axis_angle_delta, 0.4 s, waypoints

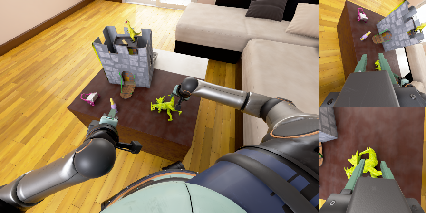R 483 -320 523, 45 -8 -89, -71 -63 -30, 41. L 388 10 714, 76 -14 -63, 44 -61 66, 30. Camera 105 -32 1109, 52 -26 -82, -45 -89 0

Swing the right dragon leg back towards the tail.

right position: -1.9 -1.8 6.8; rotation: 0.62 0.77 -0.18 0.3
left position: 0.0 0.0 0.0
